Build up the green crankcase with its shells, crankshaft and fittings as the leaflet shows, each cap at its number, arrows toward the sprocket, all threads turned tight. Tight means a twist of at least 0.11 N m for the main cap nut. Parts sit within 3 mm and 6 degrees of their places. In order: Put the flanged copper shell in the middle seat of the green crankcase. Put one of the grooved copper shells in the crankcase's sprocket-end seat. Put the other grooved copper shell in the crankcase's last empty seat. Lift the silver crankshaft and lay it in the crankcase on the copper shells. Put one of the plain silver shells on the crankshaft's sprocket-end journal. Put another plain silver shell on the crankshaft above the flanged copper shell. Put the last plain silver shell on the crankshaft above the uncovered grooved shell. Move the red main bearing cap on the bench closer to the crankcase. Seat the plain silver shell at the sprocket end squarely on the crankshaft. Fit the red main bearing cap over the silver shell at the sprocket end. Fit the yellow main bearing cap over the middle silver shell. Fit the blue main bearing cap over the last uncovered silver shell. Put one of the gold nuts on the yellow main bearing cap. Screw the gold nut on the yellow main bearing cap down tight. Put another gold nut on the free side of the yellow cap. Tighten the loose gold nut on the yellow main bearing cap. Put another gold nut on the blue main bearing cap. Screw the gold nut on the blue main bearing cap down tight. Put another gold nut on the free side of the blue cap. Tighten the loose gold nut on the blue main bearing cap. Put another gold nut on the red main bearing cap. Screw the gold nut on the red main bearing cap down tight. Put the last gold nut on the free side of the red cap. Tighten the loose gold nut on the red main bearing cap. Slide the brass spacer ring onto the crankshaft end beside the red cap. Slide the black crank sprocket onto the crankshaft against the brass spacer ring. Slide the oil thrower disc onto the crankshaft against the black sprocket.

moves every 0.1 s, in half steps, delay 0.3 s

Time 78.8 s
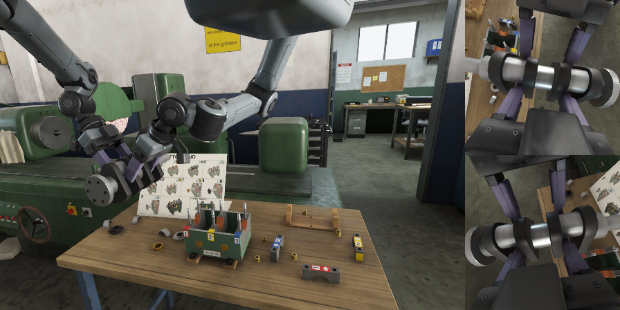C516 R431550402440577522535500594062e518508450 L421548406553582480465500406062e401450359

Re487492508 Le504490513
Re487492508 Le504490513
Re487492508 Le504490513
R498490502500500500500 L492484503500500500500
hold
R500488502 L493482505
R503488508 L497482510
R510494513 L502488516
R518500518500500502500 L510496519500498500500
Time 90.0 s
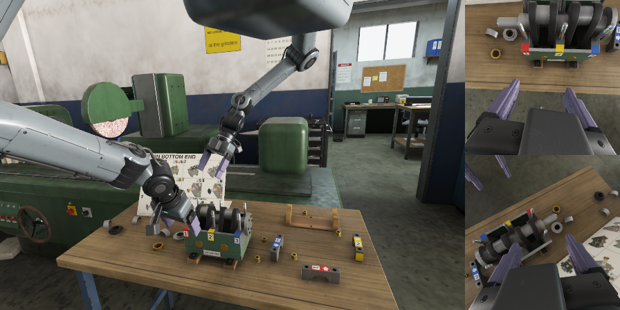C516 R470571461450579465427483567080e564472490 L456592401510589545590511457080e412494315

R463412521505538523500 L444474418495516509500e478444435
R463412521503536527500 L442476420495516507500e484444433
R465412522502536529500 L440476418495516507500e488442434
R465410520502534531500 L440474418495516509500
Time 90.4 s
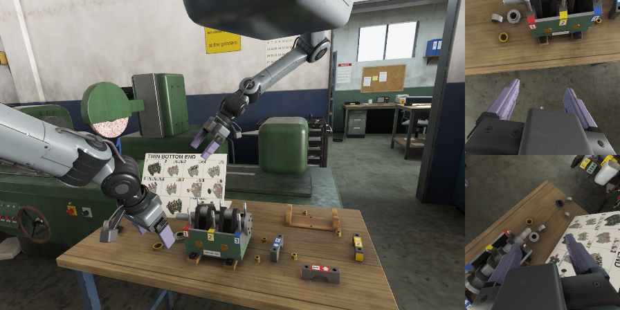C516 R460549467429570491458468585080e575464490 L441585381508591540582516445080e403479296

R463410519500532534500 L442474420495516507500
R465410520497530536500 L442474418495516507500
R465410520497528538500 L440476418495516507500
R467410520497526538500 L442476418495516507500
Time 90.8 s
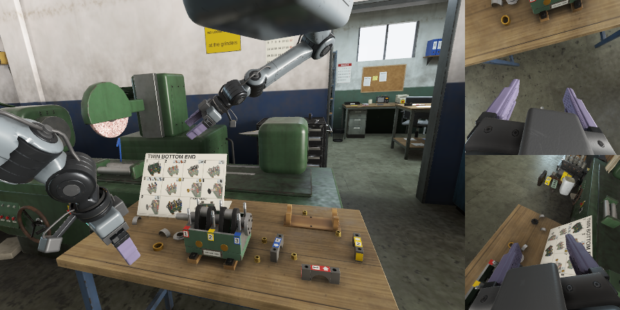C516 R453529472415552512490462592080e578463489 L428579363508593535573519435080e402466281

R467410518497524540500 L442474420495516507500
R465410520497522542500 L440474418493518507500
R465410518496518544500 L440476418493518507500
R467410518496516544500e464548485 L440476418493516505500
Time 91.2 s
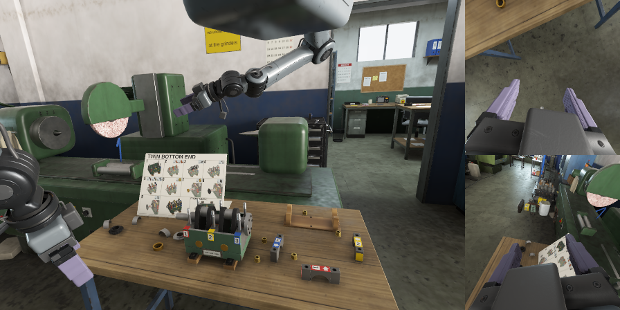C516 R446508476408527529519466592080e576469487 L415574344506595531563520425080e406455267

R470414516496514546500e460548485 L442476418493516505500
R472422514496510544500 L440476420495516507500
R479444509498506534500 L440476418495518507500
R485466506499504524500 L440476418493518505500
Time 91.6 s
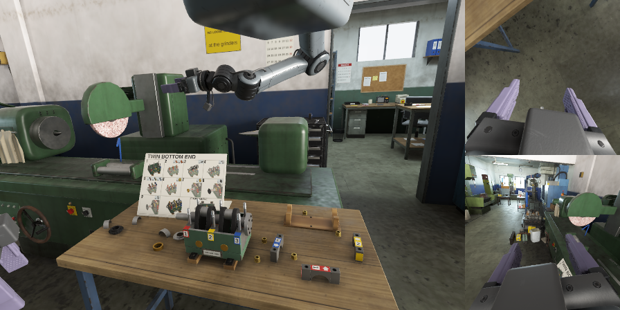C516 R439488480409497540540480590080e569479484 L401568326505597525552519417080e412446258

R494484503 L442476418493516505500
R498496502499500504500 L442474418493516505500
L442476418493518505500
L440476418493518505500
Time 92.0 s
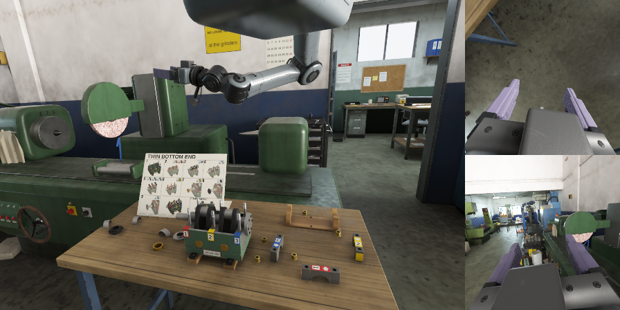C516 R435480482412481543546490588080e564485482 L388563307503598521539518410080e418441252

L440476418493518505500
L440476418494518503500
L440478418494516503500
L440478418493516505500
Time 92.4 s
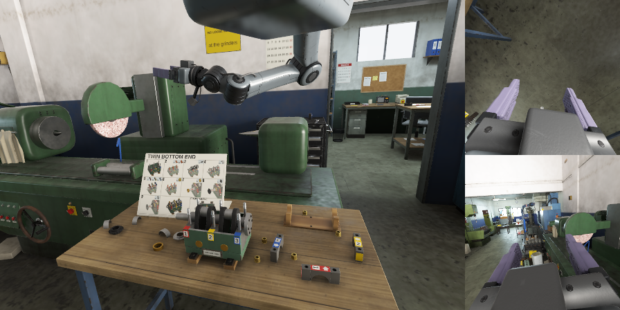C516 R435480482412481543546490588080e564485482 L376558291502599516527515405080e420438249

L442478418491518505500
L440478418492518503500
L440478418494518503500
L440478416494518503500
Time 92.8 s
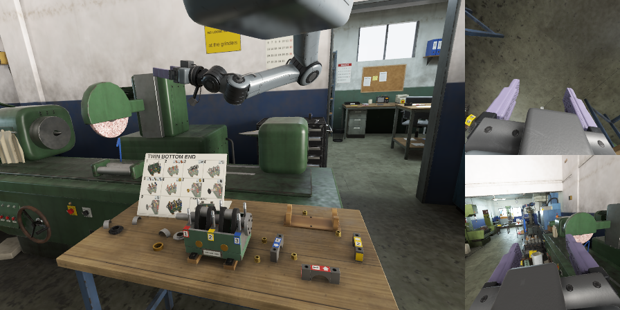C516 R435480482412481543546490588080e564485482 L363553273501599511514511402080e420438249

L442482418492518503500
R500500500 L443484424492516503500e458516545
L455492440494512503500
L465494459496510503500
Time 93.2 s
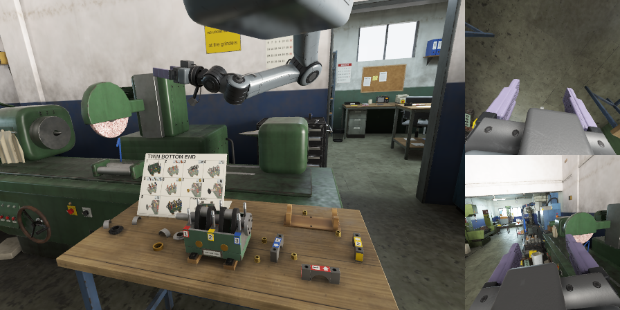C516 R435480482412481543546490588080e564485482 L350548254500600506500506400080e416440253

L487502476
L495502493
hold
hold
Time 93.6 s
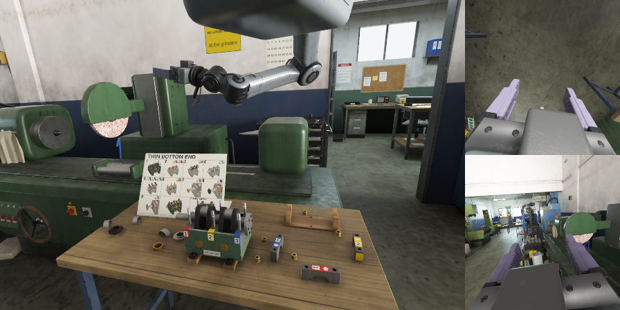C516 R435480482412481543546490588080e564485482 L341546243499600503491502400080e407445264

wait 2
B500500498
B500500493
B500500485
B500500476
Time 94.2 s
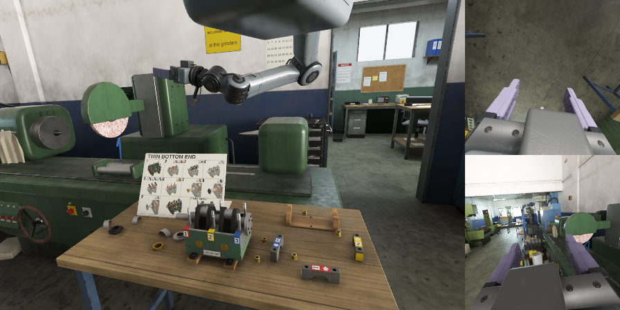C516 R435480482412481543546490588080e564485482 L341547242498600502491502400080e407445264

B500500468
B500500461
B500500454
B500500447
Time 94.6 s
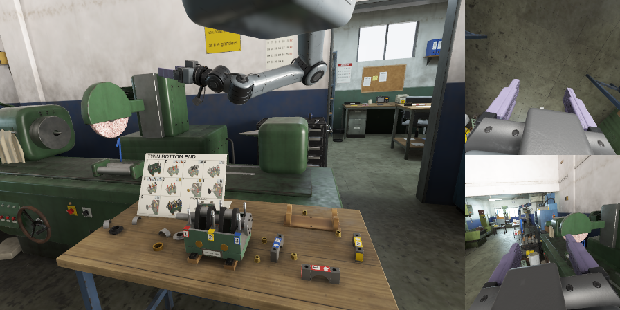C516 R442480486415481548551490586080e572485478 L334547252499600502485502401080e400445272

B500500441
B500500435
B500500431
B500500427
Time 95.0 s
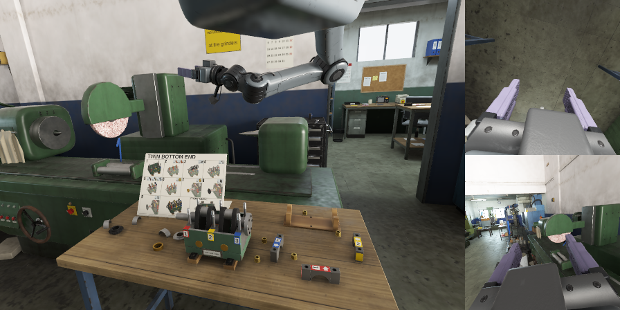C516 R459480494421481559561490579080e585485471 L322546276499600502473502404080e391445285

B500500424
B500500421
B499500420
B499500419
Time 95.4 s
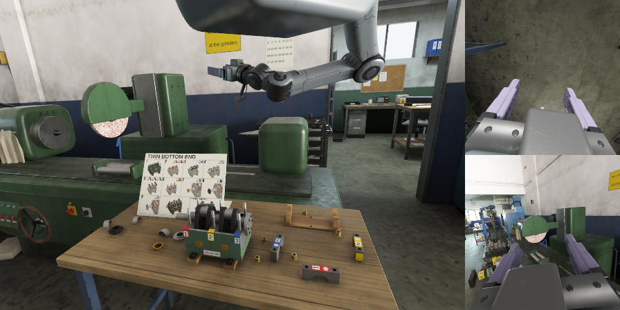C516 R493480504438481576578490562080e613485449 L308546325500600503451502413080e375445322

B500500419
B500501420
B500501423
B500500425
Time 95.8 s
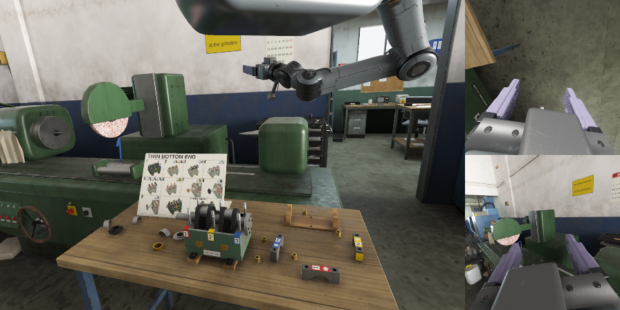C516 R525480506455481587590490543080e628485429 L305547371500600503433502426080e371445349

B500500428
B500500431
B500500436
B500500442
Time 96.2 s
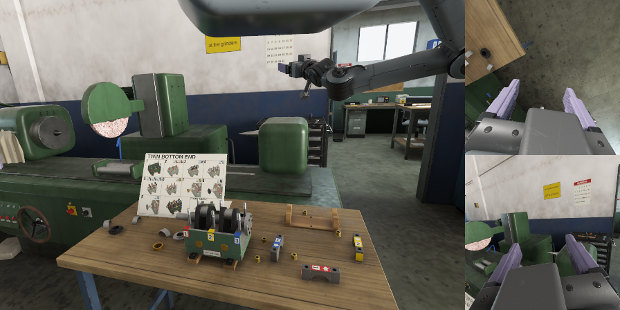C516 R563480499480481596598490518080e643485393 L316546428501600502416502447080e374445393

B500500448
B500500456
B500500462
B500500470
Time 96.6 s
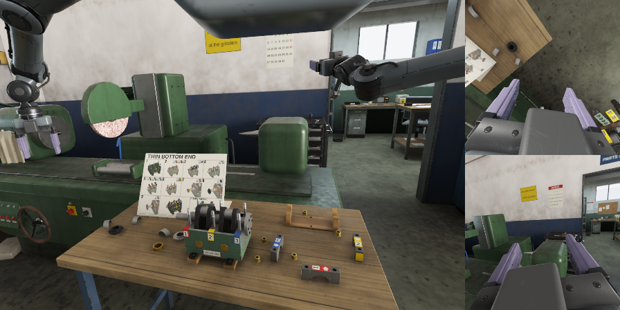C516 R586480489497481598600490501080e646485375 L330547461501600502408502462080e380445413

B500500477
B500500485
hold
hold
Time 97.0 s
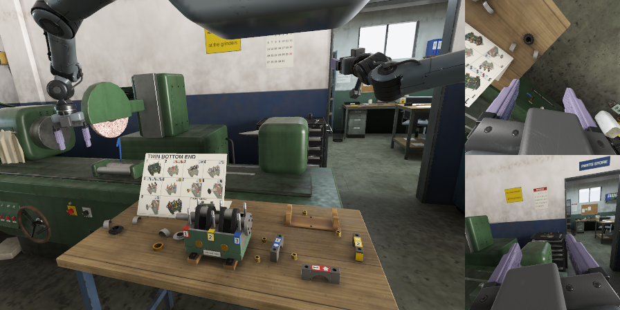C516 R601480479509481598599490489080e647485359 L344547483501600502404502473080e387445429

hold
hold
hold
hold
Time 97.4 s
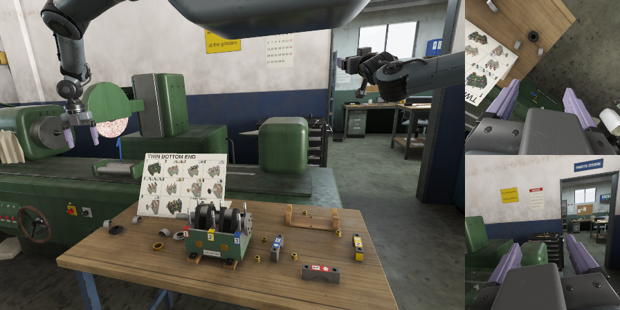C516 R604480477512481597599490486080e647485356 L347547487501600502403502476080e389445432

R500506500 L500506500
R500514500e500514500 L500514500e500514500
R500522500e502524500 L500522500e498524498
R500528500e502530500 L500528498e498530498
R500532500e500534500 L500534500e500534500
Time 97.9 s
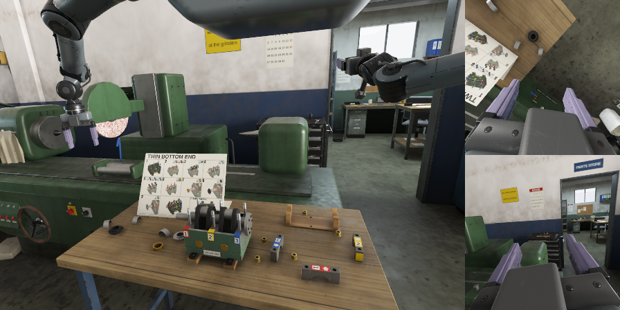C516 R604481477512481597599490486080e647485356 L347547488501600502403502476080e389445432

R500542500e498540500 L500542500e502540502
R500548500e498544500 L500548500e503544504
R500548500e498544500 L500548500e502544502
R500544500e498542500 L500544500e500544500
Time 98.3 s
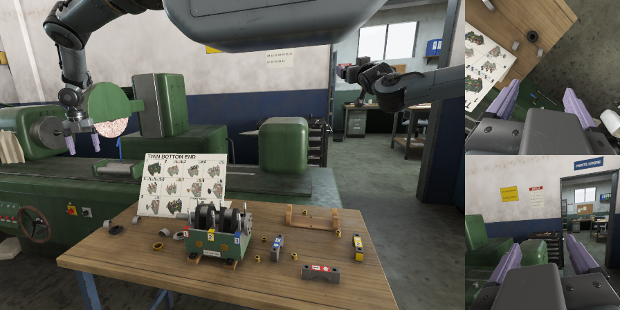C516 R604488477512481597599490486080e647492356 L347555487501600502403502476080e389452432

R500540500e500540500 L500540500e500540500
R500540500e500540500 L500540500e500538500
R500540500e500540500 L500540502e500540500
R500542500e500540500 L500540500e500542500
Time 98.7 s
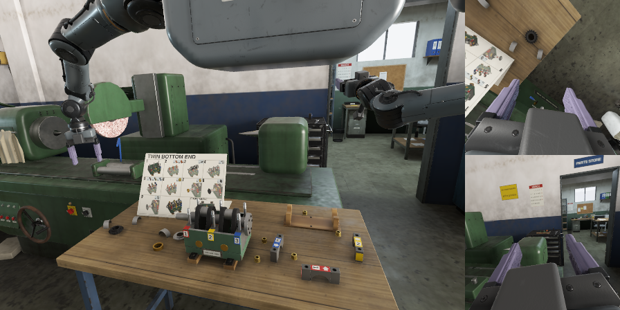C516 R604499477512481597599490486080e646504355 L347566487501600502403502476080e389464433

R500538500e500538500 L500538500e500540500
R500536500e500538500 L500536500e500536500
R500536500e500538500 L500536500e500536500
R500538500e500538500 L500538500e500538500
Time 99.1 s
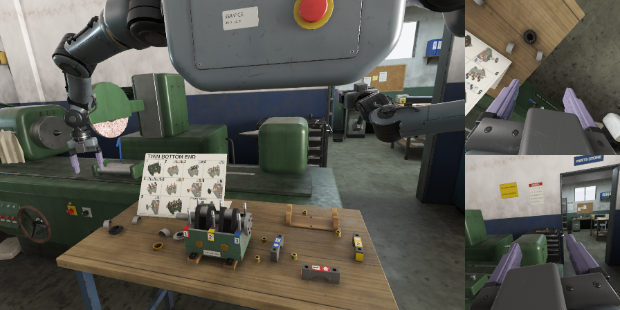C516 R604508477512481597599490486080e646510355 L347574487502600502403502476080e390471433

R500538500e500538500 L500538500e500538500
R500538500e500538500 L500538500e500538500
R500536500e500538500 L500538500e500538500
R500536500e502538500 L500536500e498538500
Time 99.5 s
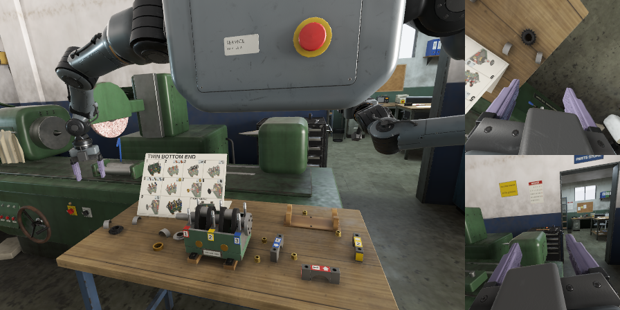C516 R604517477512481597599490486080e646521355 L347584487501600502403502476080e390481433

R500540500e500540500 L500540500e500540500
R500540500e500540500 L500540500e500540500
R500538500e500540500 L500538500e500538500
R500540500e500540500 L500540500e500538500
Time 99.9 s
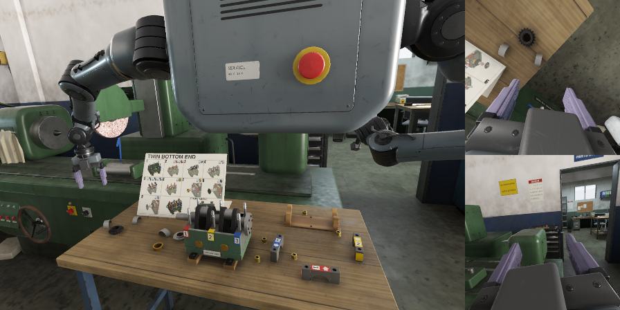C516 R604525477512481597599490486080e646529355 L347592487501600502403502476080e390490433

R500540500e500538500 L500538500e500538500
R500536500e502536500 L500536500e500536500
R500536500e500538500 L498538500e500538500
R500540500e500540500 L500540500e500540500
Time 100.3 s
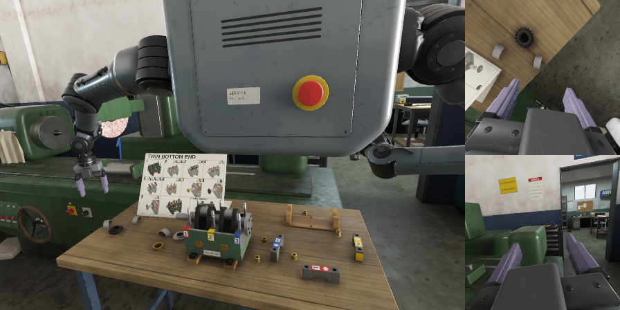C516 R604533477512481597599490486080e646536355 L347600487502600502403502476080e389496433

R500540500e500540500 L500538500e498540498
R500538500e500540500 L500538500e498540498
R500538500e500540500 L500540500e500540500
R500542500e500540500 L500542500e500540500
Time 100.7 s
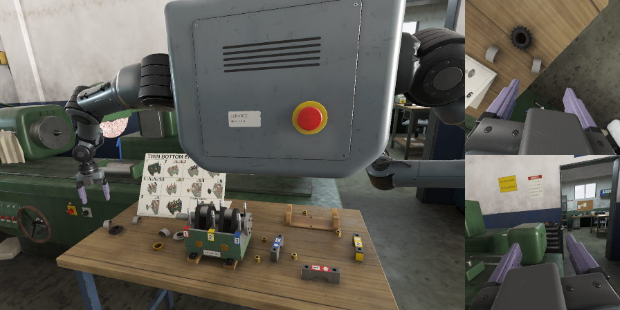C516 R604542477512481597599490486080e646545355 L347608487501600502403502476080e390505433

R500542500e500540500 L500542500e500540500
R500540500e500540500 L500540500e500540500
R500538500e500540500 L500536500e500540500
R500532500e502536500 L500530500e498536498
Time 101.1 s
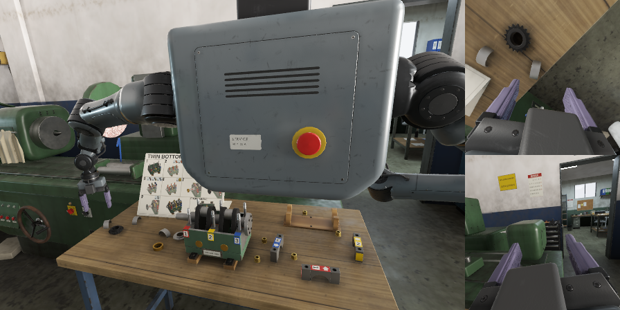C516 R604552477512481597599490486080e646556355 L347619487501600502403502476080e389516433

R500522500e504530501 L500524500e497528496
R500514500e502520500 L500516500e498516498
R500508500 L500508500e500508500
hold
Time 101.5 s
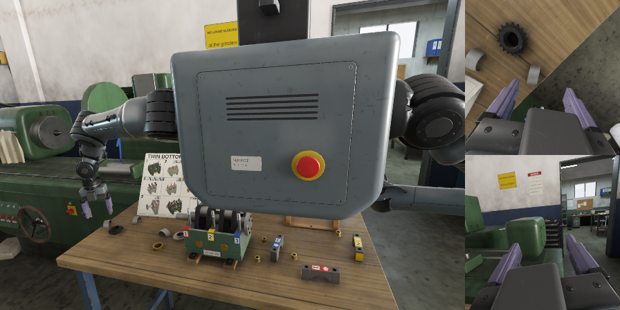C516 R604558477512481597599490486080e646562356 L347625487501600502403502476080e389523433

hold
L506496513500502500460
L511492524498504502500
L514494532
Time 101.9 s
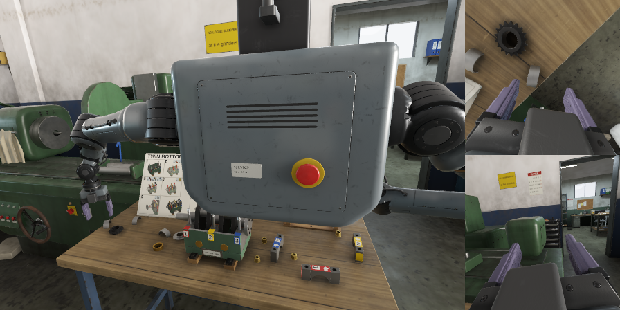C516 R604559477512481597599490486080e647565356 L347626487501600502403502476080e389525432

L514498532498504502500
L511508522
L505516511498502502500
L502512502
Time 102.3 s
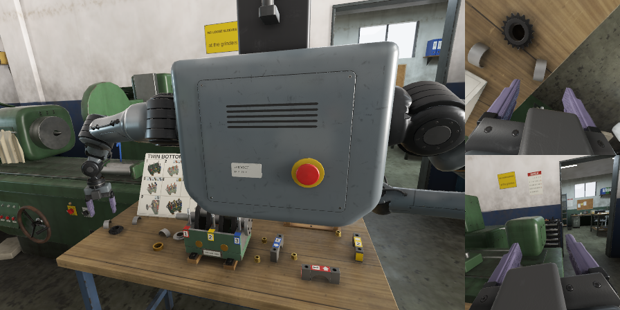C516 R604560477512481597599490486080e647565356 L350625494501600501402501479063e394527439

hold
L498500500
hold
L500504502
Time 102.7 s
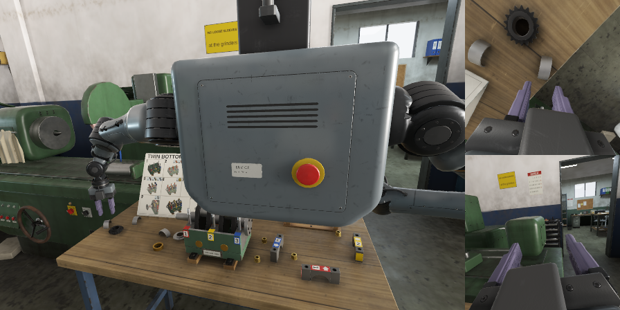C516 R604560477512481597599490486080e647565356 L351627495500600500402500479040e397529442

L499514508
L498524512
L501530508
R500500500 L499534504
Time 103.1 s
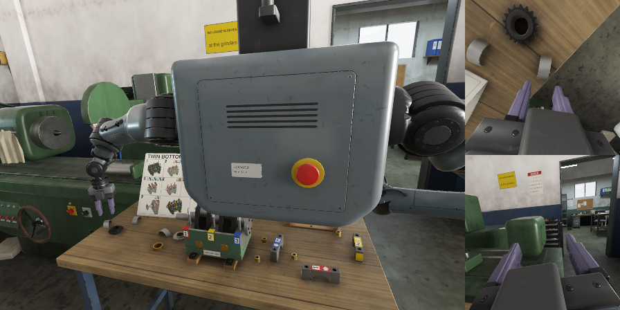C516 R604560477512481597599490486080e647565356 L350628496500600500402500479040e399531443

L496532501
L498526500
L500514500
hold
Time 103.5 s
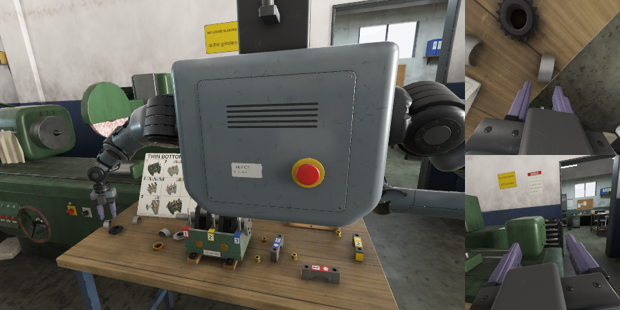C516 R604560477512481597599490486080e647565356 L350634497500600500402500479040e404538446

hold
hold
L500502500500500500460
hold
L500500500
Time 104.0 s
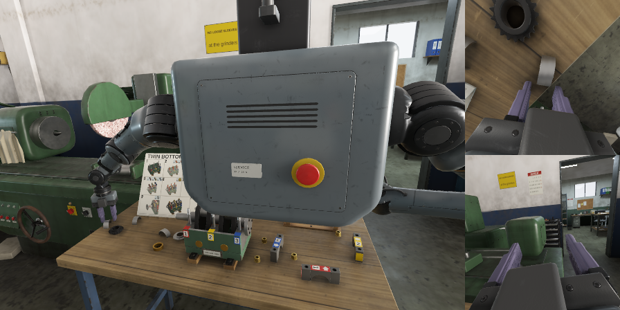C516 R604560477512481597599490486080e647565356 L350637497500600500402500479040e405541446

hold
hold
hold
hold
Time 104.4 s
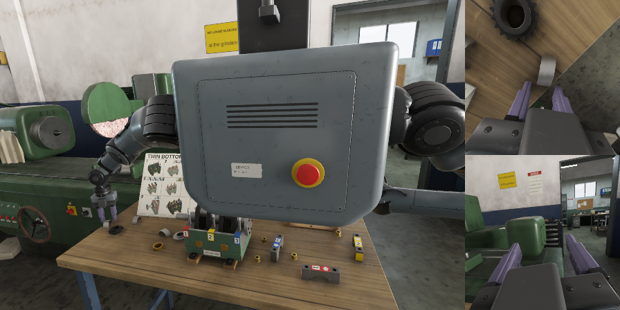C516 R604560477512481597599490486080e647565356 L350637497500600500402500479035e406541446

hold
L500496500
L500480500
L500458500
L500432500
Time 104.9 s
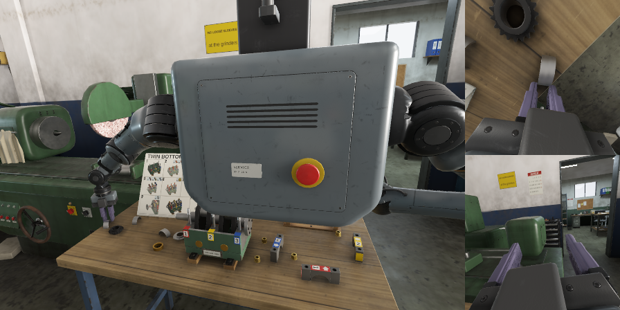C516 R604560477512481597599490486080e647565356 L350637497500600500402500479020e405541446

L500414500
L500418498
L503438496
L504478497
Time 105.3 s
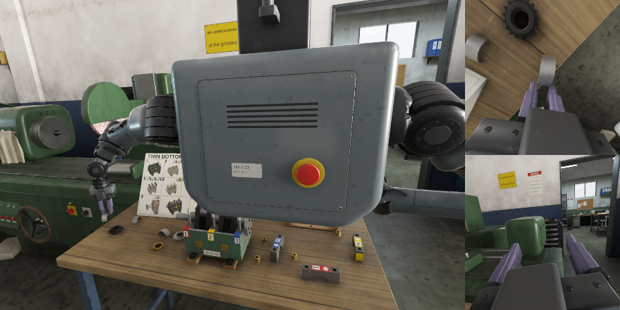C516 R604560477512481597599490486080e647565356 L350623497499600500402499479020e399529444

L502510498
L502514500
hold
L498500500
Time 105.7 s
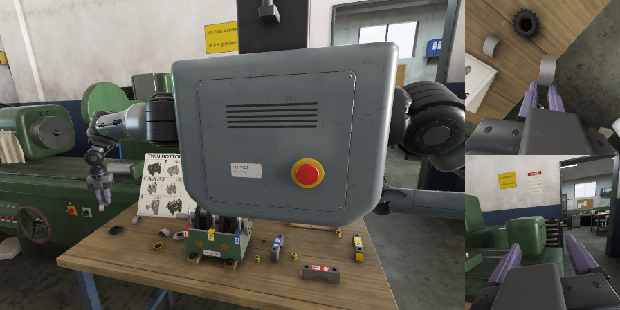C516 R604560477512481597599490486080e647565356 L350616497500600500402500479020e396524442

hold
hold
hold
R500494500 L500494500
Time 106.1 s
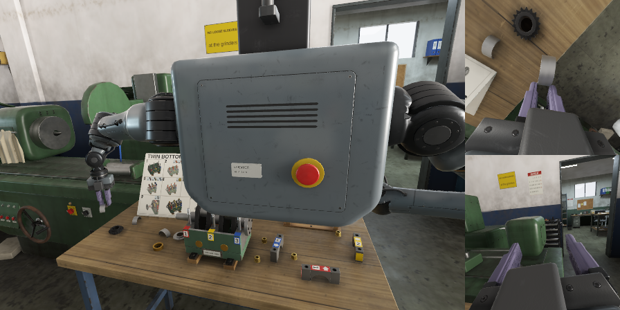C516 R604560477512481597599490486080e647565356 L350617497500600500402500479020e396525442

R500486500e500484500 L500486500e505490505
R500476500e500472500 L500474500e507478507
R500466500e500464500 L500466500e504466503
R500458500e500460500 L500458500e500458500
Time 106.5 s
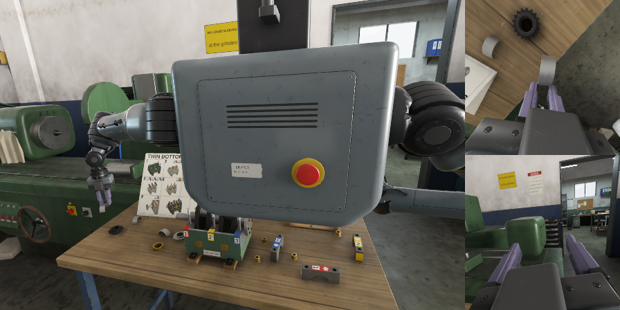C516 R604559477512481597599490486080e647565356 L350616497500600500402500479020e396524442

R500450500e502454500 L500450500e498452498
R500446500e502454500 L500446500e496450497
R500452500e502456500 L500452500e498454500
R500460500e500458500 L500458500e500458500
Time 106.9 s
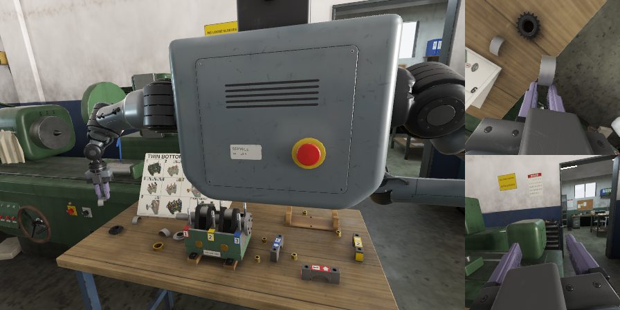C516 R604550477512481597599490486080e647557356 L350608497500600500402500479020e397518443

R500460500e500458500 L500460500e502458500
R500458500e500458500 L500458500e500458500
R500458500e500458500 L500458500e500458500
R500456500e500458500 L500458500e500458500
